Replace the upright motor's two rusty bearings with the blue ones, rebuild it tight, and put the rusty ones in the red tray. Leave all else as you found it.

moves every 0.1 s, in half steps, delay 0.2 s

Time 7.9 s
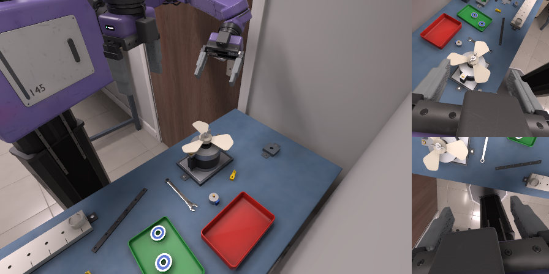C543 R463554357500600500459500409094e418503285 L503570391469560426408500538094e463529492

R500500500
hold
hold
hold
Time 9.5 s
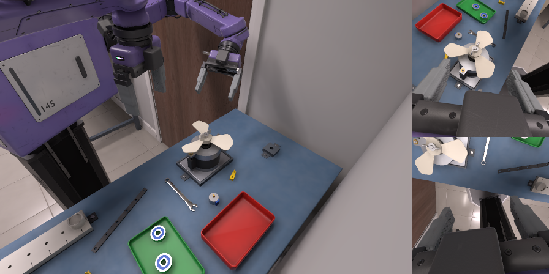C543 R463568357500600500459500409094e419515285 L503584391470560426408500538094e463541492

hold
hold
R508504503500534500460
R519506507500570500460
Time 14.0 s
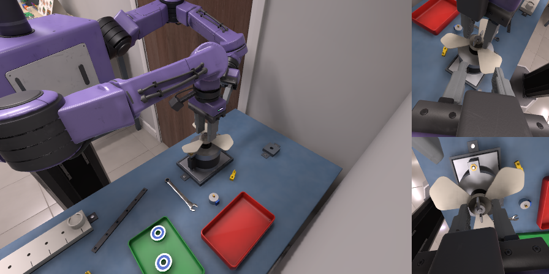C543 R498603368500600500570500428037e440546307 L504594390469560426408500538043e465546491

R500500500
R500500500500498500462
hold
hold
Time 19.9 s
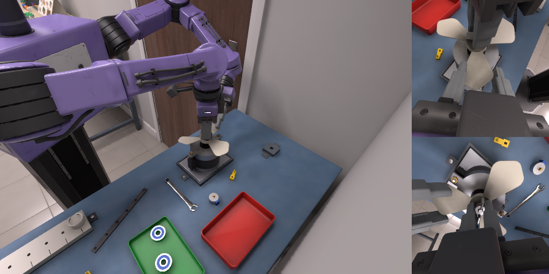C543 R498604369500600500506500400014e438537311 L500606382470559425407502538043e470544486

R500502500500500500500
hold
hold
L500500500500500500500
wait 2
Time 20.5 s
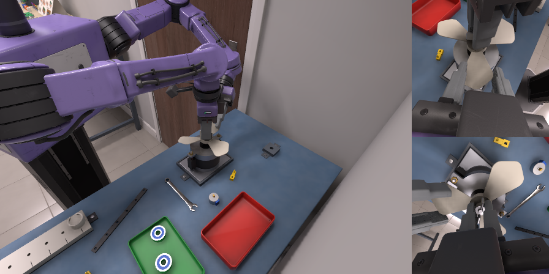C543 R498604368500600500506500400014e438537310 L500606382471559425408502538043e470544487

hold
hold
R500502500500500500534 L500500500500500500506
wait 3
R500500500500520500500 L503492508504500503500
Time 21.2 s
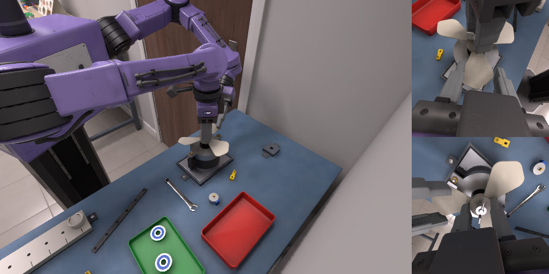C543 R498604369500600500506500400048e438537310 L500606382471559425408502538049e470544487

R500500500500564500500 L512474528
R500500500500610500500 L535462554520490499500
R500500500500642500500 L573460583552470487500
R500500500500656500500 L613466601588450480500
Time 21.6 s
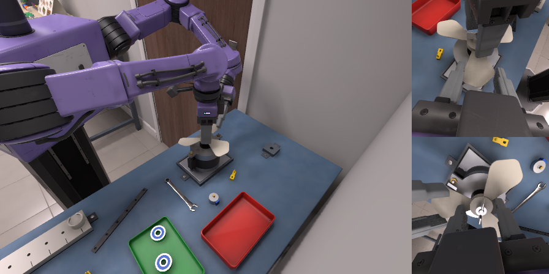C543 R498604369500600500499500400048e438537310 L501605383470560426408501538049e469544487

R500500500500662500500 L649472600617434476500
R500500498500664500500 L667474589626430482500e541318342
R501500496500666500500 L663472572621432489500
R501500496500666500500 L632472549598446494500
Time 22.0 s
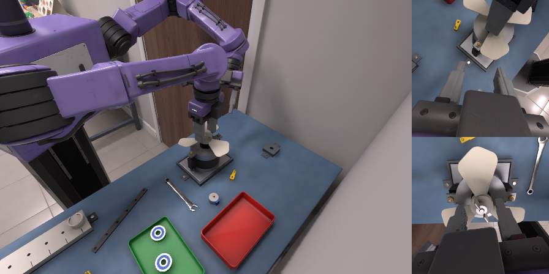C543 R498604369500600500432500427048e438538310 L513600396486582445402497521049e467535487

R502500500500666500500 L585478526563464495500
R500500502500666500500 L543486512535482497500
R499498504500666500500
R500498502500666500500
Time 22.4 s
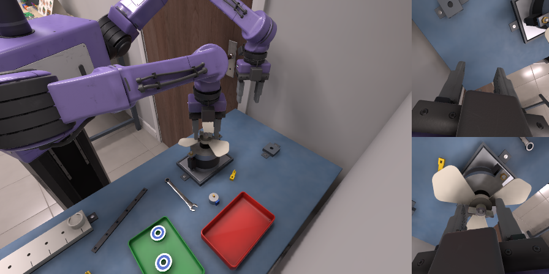C543 R498604368500600500400500502048e439539310 L534597405499600494401498490049e474515460

R500498500500666500500
R500500498500666500500
R500500498500666502500
R500500500500664502500
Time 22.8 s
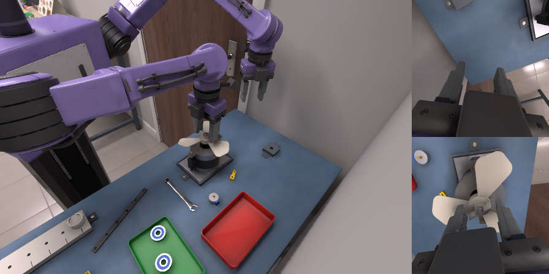C543 R498604369500600500434500575048e439540309 L536596406500600500401500486049e474513456

R498500500500664502500
R498500500498664500500
R498500498498666500500
R500500500498666500500
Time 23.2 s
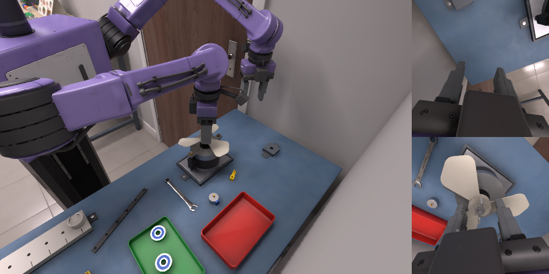C543 R498604369500600500512500599048e439542309 L536596406500600500401500486049e475513456

R500500500500666500500
R500500500500666500500
R500498500500666500500
R498500500500666500500
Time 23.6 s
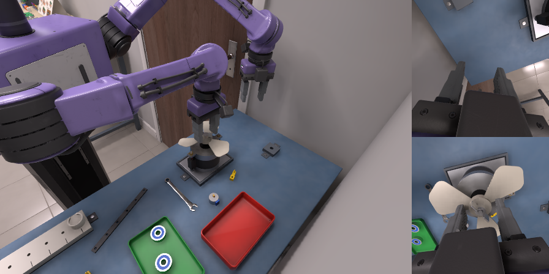C543 R498604368500600500582500558048e439544308 L536596406500600500401500486049e475513456

R498500500500666500500
R498500500500666500500
R500500500500666500500
R500500500500652502500
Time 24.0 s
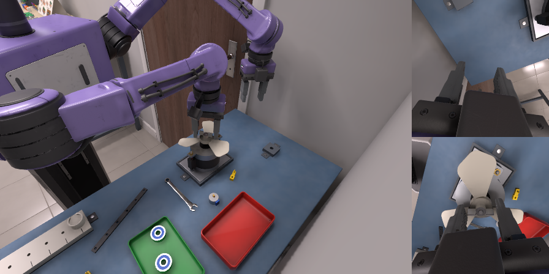C543 R498604369500600500597500478048e440546308 L536596406500600500401500486049e475513456

R500500500500620500500e504546499
R500500500500590500500e506588503 Le500504500
R500500500500570500500e505614511
R500500498500562500500e501618520
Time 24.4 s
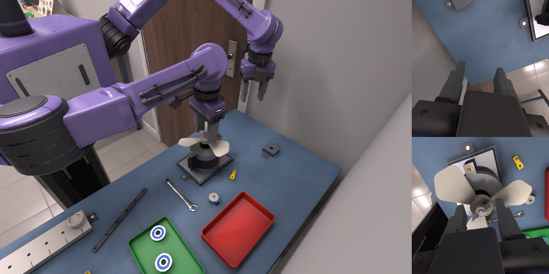C543 R498604369500600500553500415048e440549308 L536596406500600500401500486049e475513456

R501502496500558500500e496608528
R498502498500550500500
R498502498500534500500
R500500498500520500500
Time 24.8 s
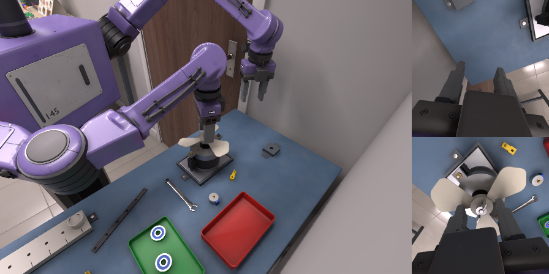C543 R498603369500600500522500402048e440565309 L536596406500600500401500486049e475514456

R500500500
hold
hold
hold
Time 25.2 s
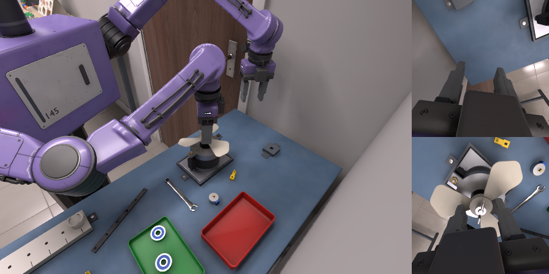C543 R498604368500600500507500400048e440571312 L536596406500600500401500486049e475514456

R500500500500500500460
R500500500500500500460
R500500500500500500460
hold
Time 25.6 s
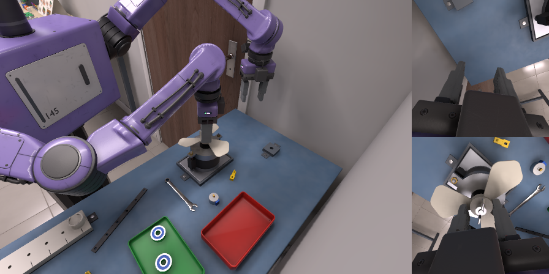C543 R498604369500600500506500400024e440571312 L536596406500600500401500486049e475514456

R500502500500478500500
R500504498500434500500
R500506498500390500500
R500506498500358500500
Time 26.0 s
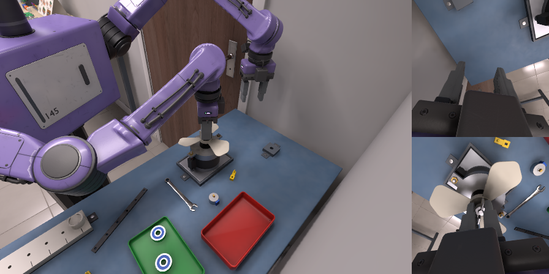C543 R498604369500600500510500400014e440571312 L536596406500600500401500486049e475514456

R500506498500342500500
R500504500500336500500
R500504500500334500500
R500504500500334500500
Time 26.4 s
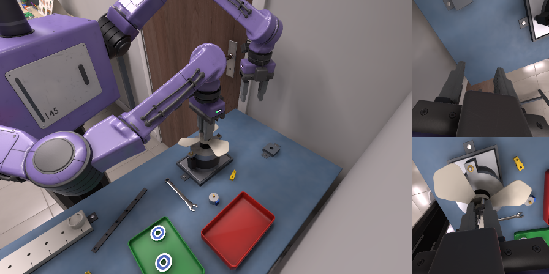C543 R498604368500600500570500429014e440568310 L536596406500600500401500486049e475513456

R500504500500334500500e501478494
R500504500500334500500
R500504500502334500500
R500504500502332500500
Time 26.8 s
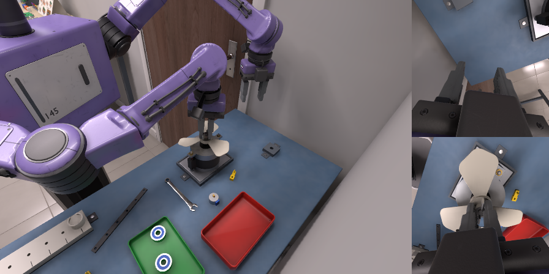C543 R498604368500600500600500504014e440562309 L536596406500600500401500486049e475514456

R500504500502332500500
R500504500502332500500
R500504500502334500500
R500504500502334500500
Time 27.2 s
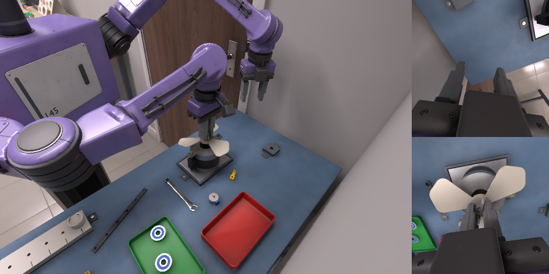C543 R498604368500600499564501577014e441559308 L536596406500600500401500486049e475513456

R500504502502334500500
R500504502502334500500
R500504502502332500500
R500504502502332500500
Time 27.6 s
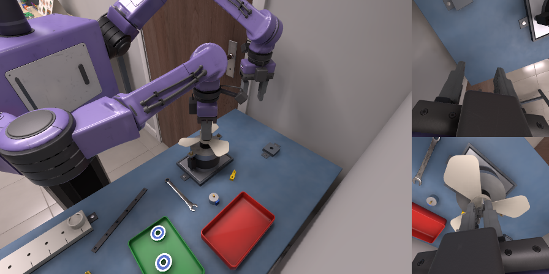C543 R498604368500600499486501599014e440554307 L536596406500600500401500486049e475513456

R500504502502332500500
R500504500502334500500
R500504500500334502500
R500504500500334502500
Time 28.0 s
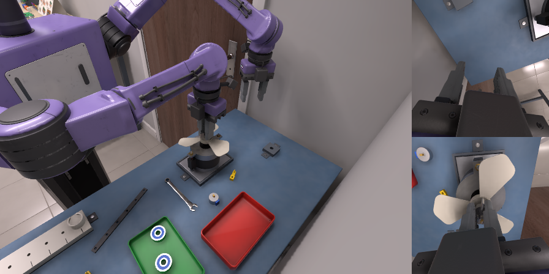C543 R498604368500600500417501556014e440550307 L536596406500600500401500486049e475513456

R500504502500332502500
R500504500500332500500e498490500
R498504500502332500500
R498504500502334500500
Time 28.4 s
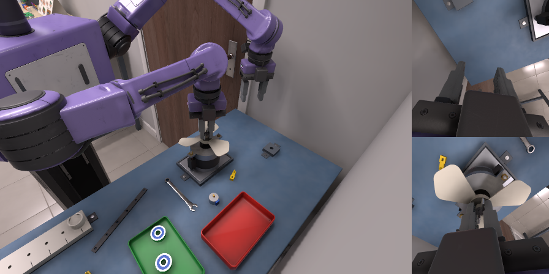C543 R498604369500600499403500476014e440546308 L536596406500600500401500486049e475513456

R500504500500334500500
R500504500500334500500
R500504500500354500500
R500504500500398500500
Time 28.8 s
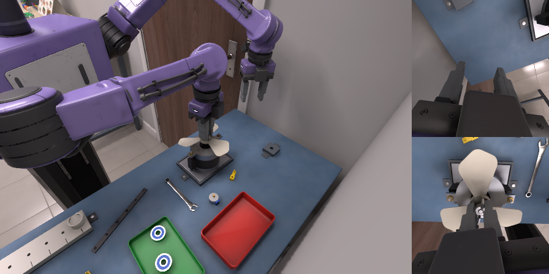C543 R498604368500600500453500412014e439545308 L536596406500600500401500486049e475513456

R500504500500442500500
hold
hold
hold
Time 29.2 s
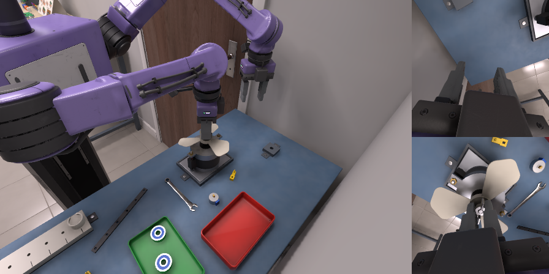C543 R498604368500600500504500400014e439543308 L536596406500600500401500486049e475513456

hold
hold
R500500500
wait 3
R500500500500500500534
hold
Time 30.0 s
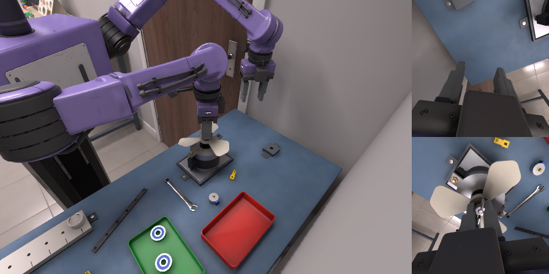C543 R498604368500600500507500400014e439543308 L536596406500600500401500486049e475513456

hold
hold
R500500500500514500500
R500502500500556500500
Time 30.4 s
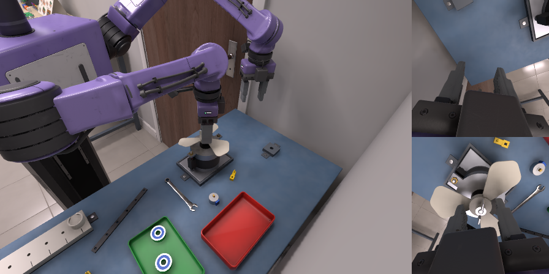C543 R498604368500600500507500400048e439543308 L536596406500600500401500486049e475513456

R500502500500600500500
R498502500500636500500
R500502500498654500500
R500500500498662500500
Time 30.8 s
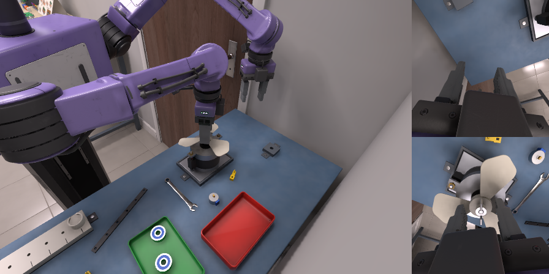C543 R498604368500600500479500402048e439543308 L536596406500600500401500486049e475513456

R500500500500664500500
R500500500500666500500
R498500500500666500500
R500498500500666500500e503524496
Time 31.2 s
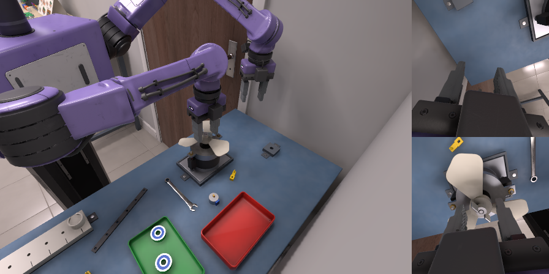C543 R498604369500600500415500447048e440545308 L536596406500600500401500486049e475513456

R500500500500666500500
R500500500500666500500
R500500500500666500500
R500500500500666500500
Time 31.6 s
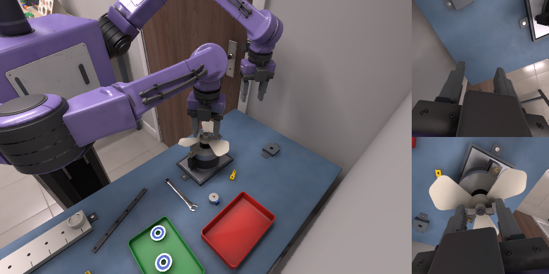C543 R498604369500600500404500528048e440548308 L536596406500600500401500486049e475513456

R498498500500666500500
R498498500498666500500
R500498498498666500500
R500500500500664500500
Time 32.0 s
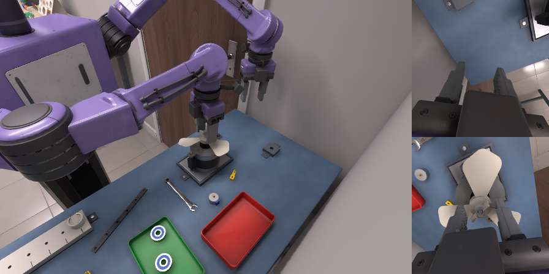C543 R498604369500600500457500590048e440551307 L536596406500600500401500486049e475513456

R500500500500664500500
R500500500500664500500e502534502
R498500500500666502500
R500500500500666500500
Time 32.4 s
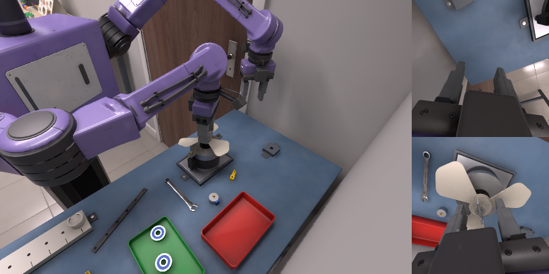C543 R498604369500600500538500592048e440554307 L536596406500600500401500486049e475513456

R500500500500666500500
R500500500498666500500
R498500500498666502500
R500498500500666502500
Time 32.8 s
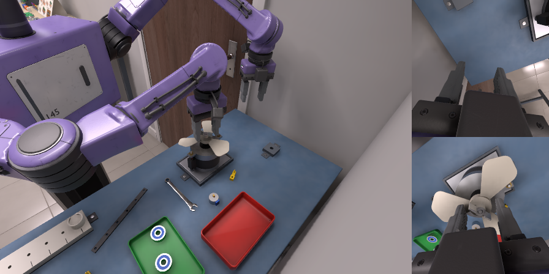C543 R498604369500600500594500533048e440559308 L536596406500600500401500486049e474514456

R500500500500666500500
R500500500500664500500
R500500500498664500500
R498500500500664500500
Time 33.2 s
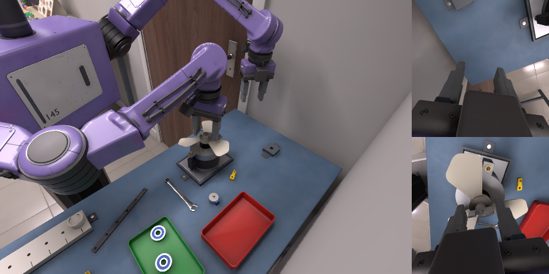C543 R498603369500600500588500452048e440563309 L536596406500600500401500486049e474514456

R498500500498652500500e495542520
R498500500500610500500
R500500500500566500500
hold
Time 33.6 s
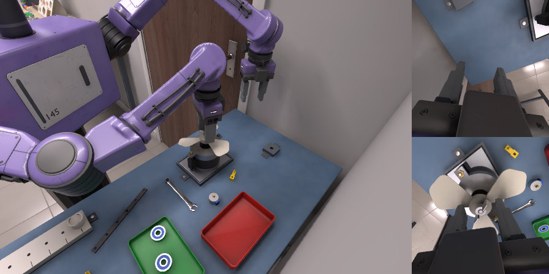C543 R498603369500600500526500403048e440568311 L536596406500600500401500486049e474514456

hold
hold
hold
R498500500500498500460
